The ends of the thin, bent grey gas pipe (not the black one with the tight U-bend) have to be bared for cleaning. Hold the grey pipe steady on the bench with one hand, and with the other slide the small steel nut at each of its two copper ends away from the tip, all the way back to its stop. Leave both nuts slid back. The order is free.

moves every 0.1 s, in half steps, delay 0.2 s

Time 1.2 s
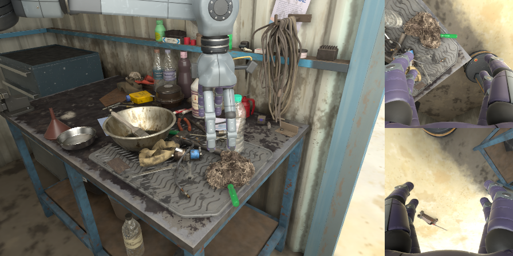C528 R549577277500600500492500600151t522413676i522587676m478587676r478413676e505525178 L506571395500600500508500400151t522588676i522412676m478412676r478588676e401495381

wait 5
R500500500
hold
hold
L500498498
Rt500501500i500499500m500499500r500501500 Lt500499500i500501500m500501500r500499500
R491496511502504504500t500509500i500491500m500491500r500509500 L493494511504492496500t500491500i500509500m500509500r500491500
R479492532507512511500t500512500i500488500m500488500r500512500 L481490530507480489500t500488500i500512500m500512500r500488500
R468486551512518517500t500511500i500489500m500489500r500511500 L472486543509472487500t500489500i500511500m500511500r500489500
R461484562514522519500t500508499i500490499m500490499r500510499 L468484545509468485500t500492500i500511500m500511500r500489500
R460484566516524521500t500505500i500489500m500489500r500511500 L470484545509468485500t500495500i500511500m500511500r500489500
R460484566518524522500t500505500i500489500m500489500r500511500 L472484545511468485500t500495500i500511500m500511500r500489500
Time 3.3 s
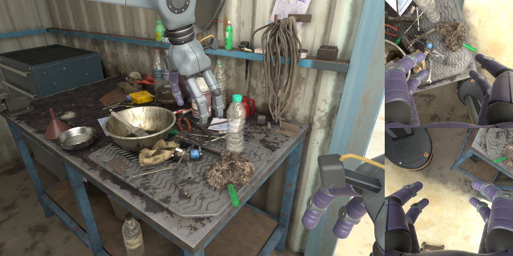C528 R532570305474593526529482594102t522436676i522557676m478557676r478443676e504530192 L494564416518596519554507416104t522565676i522442676m478442676r478558676e382481371

R458484566518524522500t500509500i500488500m500488500r500512500 L474486543511470485500t500491499i500512492m500512492r500488492
R458484566518524522500t500509500i500488500m500488500r500512500e497518510 L474484543511470485500t500491499i500512486m500512486r500488485
R458484566518524522500t500509500i500488500m500488500r500512500e497518508 L472484545511468485500t500491500i500512483m500512483r500488483
R456486566516524521500t500512500i500488500m500488500r500512500e493530509 L472486543509470487500t500488492i500511488m500511488r500489488
R456486566516524521500t500512500i500487500m500487500r500512500e493530511 L475488536509474489500t500488487i500510493m500510493r500490494
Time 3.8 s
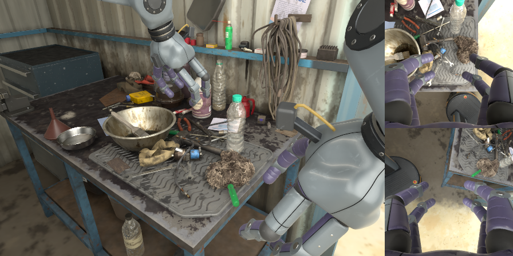C528 R519565325464580547554477581071t522450676i522540676m478540676r478460676e503536196 L487560429524591535577503437070t522551675i522462666m478462666r478538665e375476365

R461488560516522521500t500512500i500488500m500488500r500512500 L484490526507482491500t500488483i500504498m500504498r500498498
R466488551514518517500t500512500i500494500m500494500r500506500 L495494510504492496500t500489487i500505499m500505499r500496499
R479492534511512511500t500512500i500495500m500495500r500505500 Lt500491493
R491498513i500499500m500499500r500501500 Lt500493498r500497500
Rt500503499i500492498m500492498r500508498 Lt500498502i500501500m500501500r500499500
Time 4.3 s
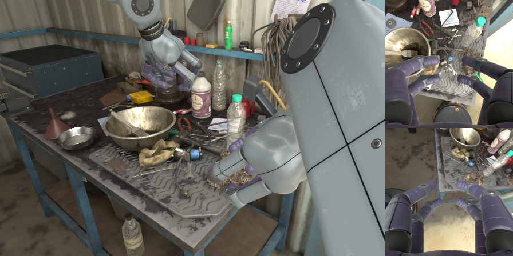C528 R509561342461566564573479565037t522469676i522524676m478524676r478476676e501543200 L482557436525586544587500451039t522531657i522473656m478473656r478528656e374474362

Rt500504500i500499500m500499500r500501500 L500500498t500505503i500504499m500504499r500496499
Rt500504499i500495498m500495498r500505498 Lt500498499i500501500m500501500r500499500
Rt500509498i500490497m500490497r500510497 Li500499500m500499500
Rt500501500i500499500m500499500r500501500 Lm500503501r500497501
Rt500499501i500505502m500505502r500495502 Li500499500
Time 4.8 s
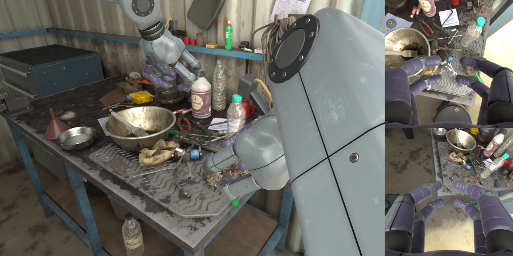C528 R508561343461565566574479564022t522477675i522519675m478519675r478481675e501543199 L482557436525586544587500451033t522528657i522476656m478476656r478524656e374473362

Lm500503501r500497501
Ri500505501m500505501 Lm500503501r500497501
Lm500503501r500497501
Lm500503501r500497501
R500498500 Lm500503501r500497501
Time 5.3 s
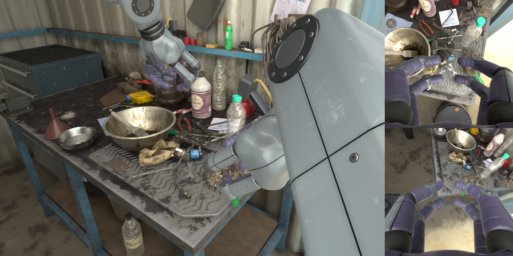C528 R508561343461565566574479564024t522478676i522521676m478521676r478478676e501543199 L482557436525587544587500451031t522525656i522475656m478480657r478521657e374473362

Lm500503501r500497501
Lm500503501r500497501
Lm500503501r500497501
Lm500503501r500497501
Lm500503501r500497501
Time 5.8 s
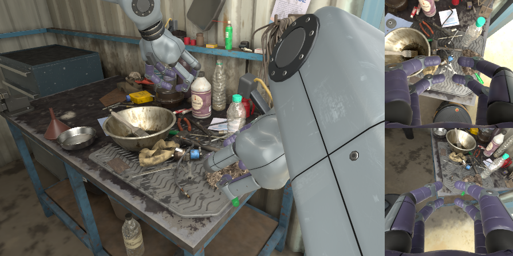C528 R508561343461565566574479564025t522478676i522522676m478522676r478478676e501543199 L482557436525587544587500451031t522525656i522475656m478484659r478516659e374473362

Lm500503501r500497501
Lm500503501r500497501
R500506500e500504500 L500506500r500497501e502506500
R500516500e500514500 L500516500m500501501r500498501e502516500
R500526498e500526498 L500526500m500500502r500500502e500526500
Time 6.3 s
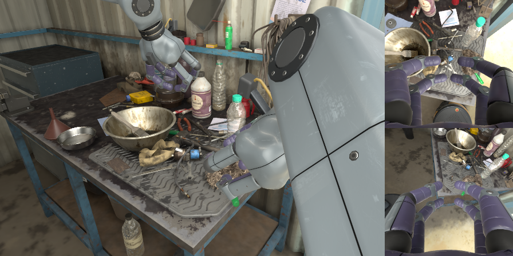C528 R508561343461565566574479564025t522478676i522522676m478522676r478478676e501544199 L482557436525586544587500451031t522525656i522475656m478488660r478512660e374474362

R500536498e500536498 L500534500e500534500
R500544500e500542500 L500542498m500499502r500501502e500540500
R500552500e498546500 L500550498m500499502r500502502e502542502
R500546500e500544500 L500546500m500498502e502540502
R500540500e500540500 L500540500m500498502r500502502e500540500
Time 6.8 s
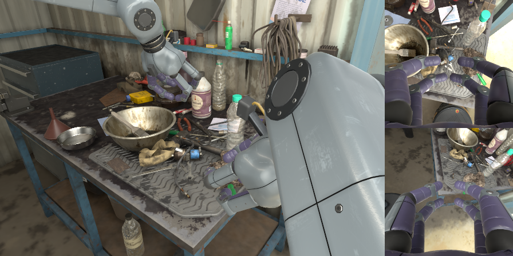C528 R508571343461565566574479564025t522478676i522522676m478522676r478478676e501554199 L482567436525587544587500451031t522525656i522475656m478488663r478512663e374484362

R498538498e500538500 L498536500m500498502e500540500
R498536498e500538500 L498534498r500502502e500538500
R500534500e500536500 L500534498m500498502r500502502e500538500
R500536500e500538500 L500538500e502538500
R500540500e500540500 L500542500m500498502r500502502e502540500
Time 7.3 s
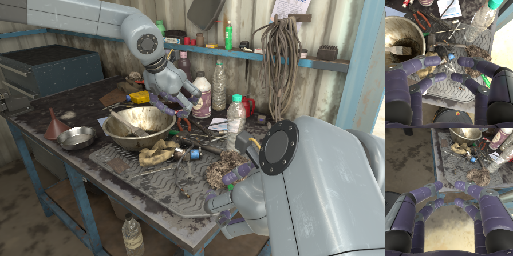C528 R508581343461565566574479564025t522478676i522522676m478522676r478478676e501563199 L482578436525587544587500451031t522525656i522475656m478485666r478514665e374492362

R500542500e500542500 L500542500m500498502e500542500
R500538498e500540500 L500538498r500502502e500542500
R500538498e500540500 L500536498m500498502r500502502e500540500
R500538500e500538500 L500536500m500498502e500540500
R500540500e500540500 L500538500r500502502e500540500
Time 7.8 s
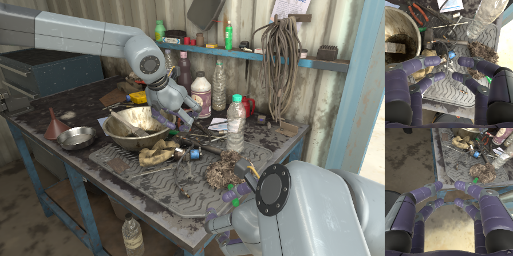C528 R508593343461565566574479564025t522478676i522522676m478522676r478478676e501576199 L482590436525587544587500451031t522525656i522475656m478483668r478517668e374506362

R500540500e500540500 L500540500m500498502e500540500
R500540500e500540500 L500540500m500498502r500502502e500540500
R500540498e500540500 L500540498r500502502e500540500
R500538498e500540500 L500540498m500498502e500540500
R500536500e500538500 L500536500m500498501r500502501e500540500
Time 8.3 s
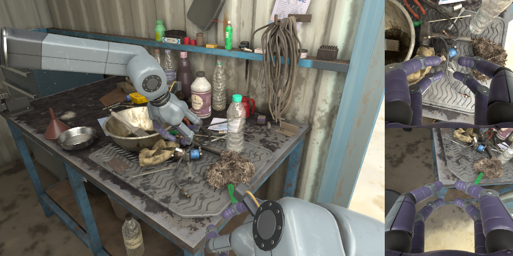C528 R508605343461565566574479564025t522478676i522522676m478522676r478478676e501587199 L482601436525587544587500451031t522525656i522475656m478479672r478521671e374517362

R500530500e500536502 L500530500m500498501r500502501e500538498
R500522500e500528502 L500520500m500498501r500502501e498532498
R500510498 L500510498r500502501e500518500
Lm500498501r500502501
Lm500498501r500502501
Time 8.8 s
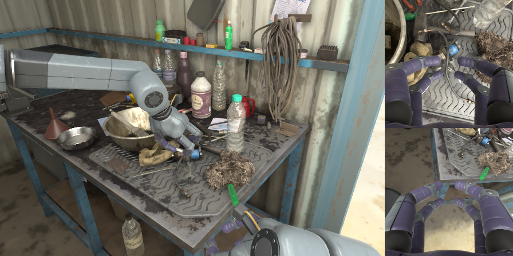C528 R508613343461565566574479564025t522478676i522522676m478522676r478478676e501596199 L482609436525586544587500451031t522525656i522475656m478476673r478523673e374526362

R500502500 Lm500498501r500502501
L500502500m500498501r500501501
Lm500498501r500501501
R491500511502504504500 Lm500499501r500501501
R480500528505510510500 Lr500501501
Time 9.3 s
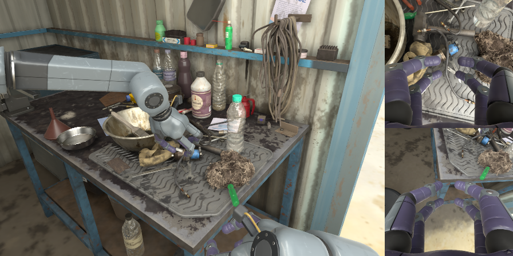C528 R508613343461565566574479564025t522478676i522522676m478522676r478478676e501596199 L482610436525587544587500451031t522525656i522475656m478474675r478526675e374526362

R470502543509514513500
R463502556512518517500
R457504560514520519500
R456502564516522519500e487528515
R458502564516522519500
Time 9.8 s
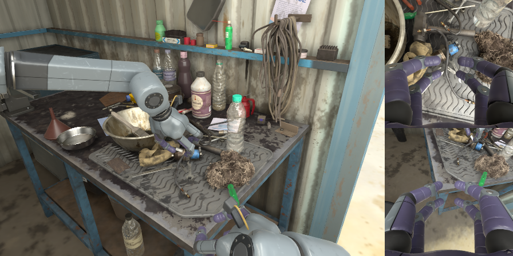C528 R501613354463555575583484553025t522478676i522522676m478522676r478478676e498602203 L482610436525587544587500451031t522525656i522475656m478473676r478527676e374526362

R456502566514522521500
R458504566514522521500
R460506568516522519500
R468510563513518515500
R477512558509512511500e477512538
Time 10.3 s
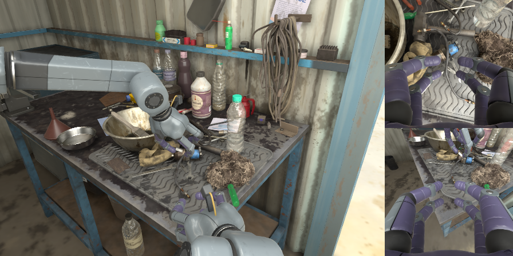C528 R489613373470538587594495534025t522478676i522522676m478522676r478478676e493609211 L482610436525587544587500451031t522525656i522475656m478473676r478527676e374526362

R484510550505508506500
R489510539
R494506525
hold
R502500500
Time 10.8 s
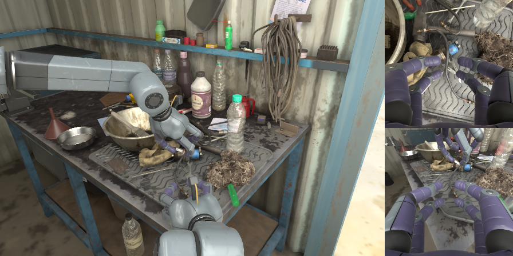C528 R484616388475532591596501526025t522478676i522522676m478522676r478478676e488610221 L482610436525587544587500451031t522525656i522475656m478473676r478527676e374526362

hold
Lm500496500r500504500
Lm500495500r500505500
Lm500495500r500505500
Lm500494500r500506500
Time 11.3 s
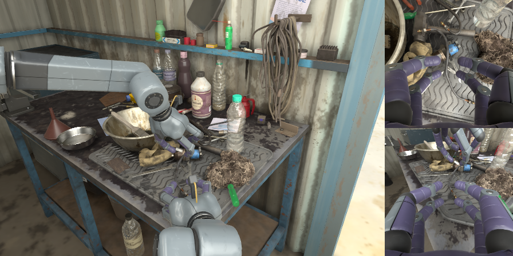C528 R484616388475531592597500526025t522478676i522522676m478522676r478478676e488610221 L482610436525587544587500451031t522525656i522475656m478473676r478528676e374526362

Lm500494500r500506500
Lm500494500r500506500
hold
hold
hold
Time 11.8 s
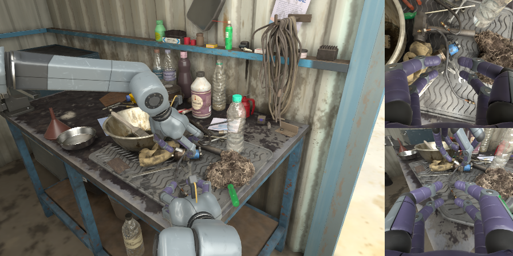C528 R484616388475531592597500526025t522478676i522522676m478522676r478478676e488610221 L482610436525587544587500451031t522525656i522475656m478463676r478537676e374526362

Lm500499500
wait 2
L498516502503496506500
L499532506505494512500
L501538508507494511500
R500500500 L501534508507494509500
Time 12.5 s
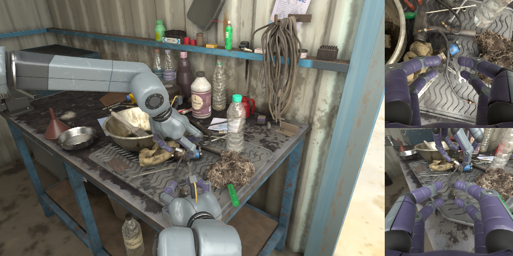C528 R484616388475531592597500526025t522478676i522522676m478522676r478478676e488610221 L482612437521587545588503453031t522525656i522475656m478461676r478538676e378525363

L498526504505494510500
L498520502503496508500
L500512500502498504500
hold
hold
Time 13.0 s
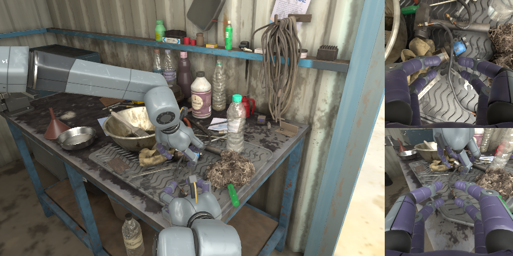C528 R484616388475531592597500526025t522478676i522522676m478522676r478478676e488610221 L482620439511586550589513457031t522525656i522475656m478461676r478538676e385523365

hold
hold
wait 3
Lm500503501r500497501
hold
Lm500503501r500497501
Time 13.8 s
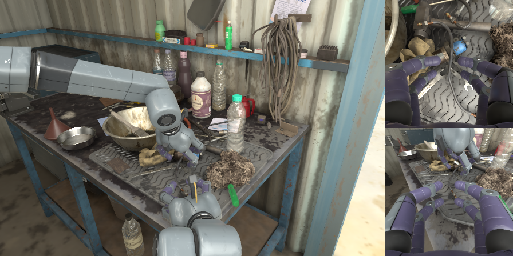C528 R484616388475531592597500526025t522478676i522522676m478522676r478478676e488610221 L482620439511586550590513457031t522525656i522475656m478462676r478538676e385523365

Lm500503501r500497501
Lm500503501r500497501
Lm500503501r500497501
Lm500503501r500497501
Lm500503501r500497501
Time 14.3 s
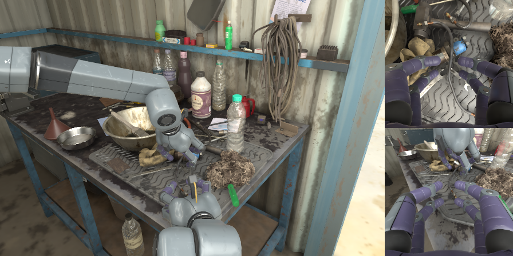C528 R484616388475531592597500526025t522478676i522522676m478522676r478478676e488610221 L482620439511586550590513457031t522525656i522475656m478466678r478533678e385523365

Lm500504501r500496501
Lm500504500r500496500
Lm500505500r500495500
Lm500505500r500494500
Lm500505500r500495500
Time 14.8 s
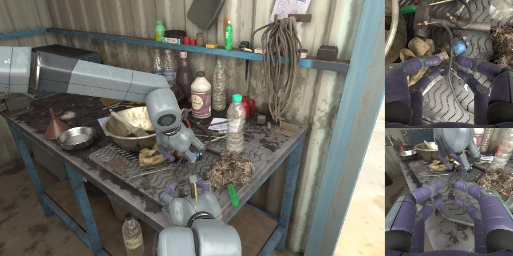C528 R484616388475531592597500526025t522478676i522522676m478522676r478478676e488610221 L482620439511586550590513457031t522525656i522475656m478471679r478528679e385523365

Lm500506499r500494499
Lm500506499r500494499
Lm500506499r500494499
Lm500505499r500494499
Lm500505499r500494499
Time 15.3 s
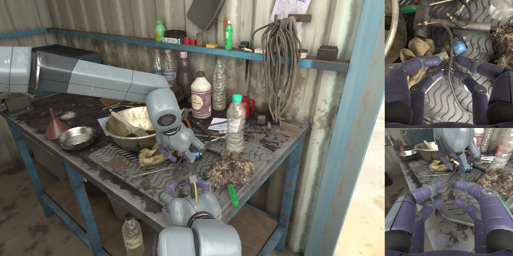C528 R484616388475531592597500526025t522478676i522522676m478522676r478478676e488610221 L482620439511586550590513457031t522525656i522475656m478479678r478520678e385523365

Lm500505499r500494499
Lm500505499r500495499
Lm500505499r500495499
Lm500505499
L500498498
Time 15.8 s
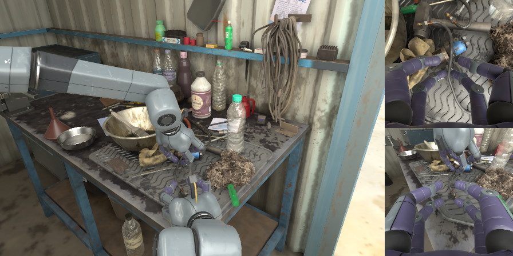C528 R484616388475531592597500526025t522478676i522522676m478522676r478478676e488610221 L482620439511586550590513457031t522525656i522475656m478486677r478513677e385523365

L500494496501500506500m500505499r500496499
L501492492503502510500r500494498
L501492488503502512500
L501492484505504510500m500505499r500493497
L500492480504506502500r500493497
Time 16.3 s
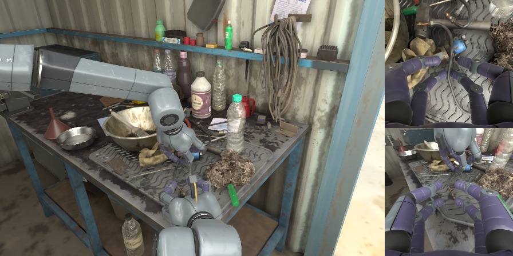C528 R484616388475531592597500526025t522478676i522522676m478522676r478478676e488610221 L482619437507586551588519457031t522525656i522475656m478488677r478511677e387522364

L500494478503508492500m500506498r500493497
L496498478500508482500e445512489
L494502478498508476500e425532495
L494506480496508472500e427532491
L495508484495508470500
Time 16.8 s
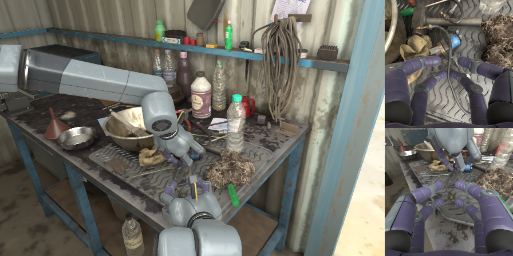C528 R484616388475531592597500526025t522478676i522522676m478522676r478478676e488611221 L482618431519583552587511451031t522525656i522475656m478488677r478511676e377523362

L495508490496504472500
L495508494496502476500
L496508496494502482500
L498504498495502486500
L500502498497502490500
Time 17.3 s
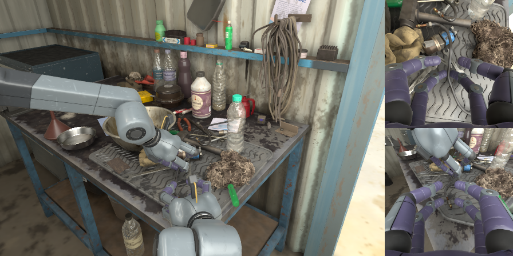C528 R484616388475531592597500526025t522478676i522522676m478522676r478478676e488611221 L481620429540578548584489448031t522525656i522475656m478488677r478511676e366528359

L500502500
hold
hold
hold
hold
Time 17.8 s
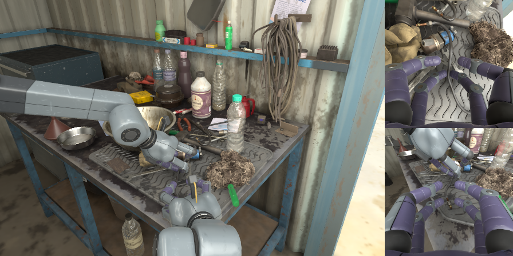C528 R484616388475531592597500526025t522478676i522522676m478522676r478478676e488611221 L481621429544577546583484447031t522525656i522475656m478488677r478511676e362531358

R499514508
R495530516502500500500
R495532516
R497524512
R497510506
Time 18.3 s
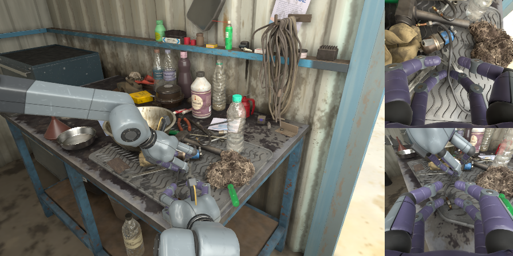C528 R484621391475531592597500526025t522478676i522522676m478522676r478478676e486612223 L481621429544577546583484447031t522525656i522475656m478488677r478511676e362531358

hold
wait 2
Rm500497501r500503501
hold
Rm500497501r500504500
Rm500495499r500505499
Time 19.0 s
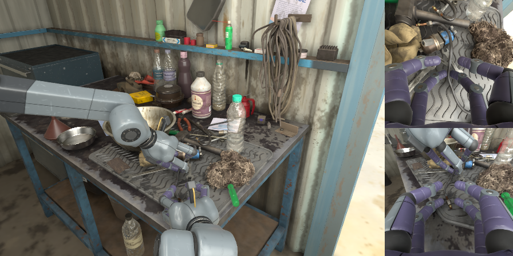C528 R483623392475531592597500526025t522478676i522522676m478521677r478479677e485613224 L481621429544577546583484447031t522525656i522475656m478488677r478511676e362531358

Rm500494499r500506499
hold
hold
Rm500497500
Rm500496499r500503499
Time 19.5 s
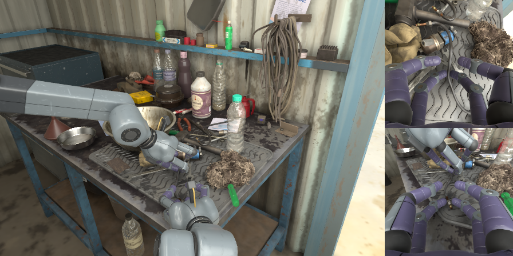C528 R483623392475531592597500526025t522478676i522522676m478515676r478485676e485613224 L481621429544577546583484447031t522525656i522475656m478488677r478511676e362531358

Rm500495499r500505499
R500500498m500494498r500506498
Rr500506498
R500500500m500496498
R498500504
R495500509
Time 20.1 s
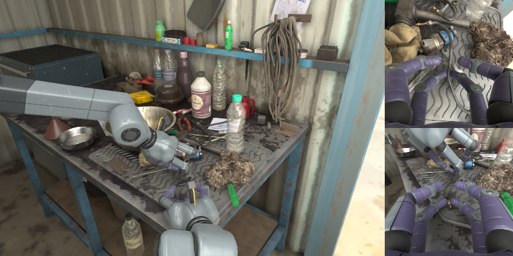C528 R483623392475531592597500526025t522478676i522522676m478513676r478487676e485613224 L481621429544577546583484447031t522525656i522475656m478488677r478511676e362531358

R493500511e501486508
R493500511e505480508
R493500509e505482506
R493500507e505484506
R496500504e502490504
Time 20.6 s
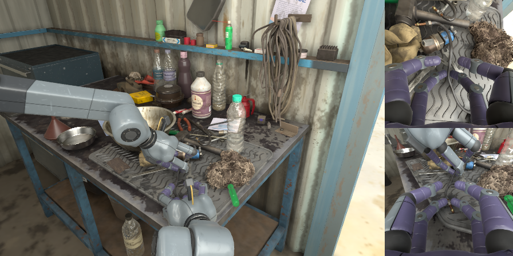C528 R482623394475531592597500526025t522478676i522522676m478513676r478487676e485610226 L481621429544577546583484447031t522525656i522475656m478488677r478511676e362531358

Re500496502
hold
hold
Lm500497500r500503500
hold
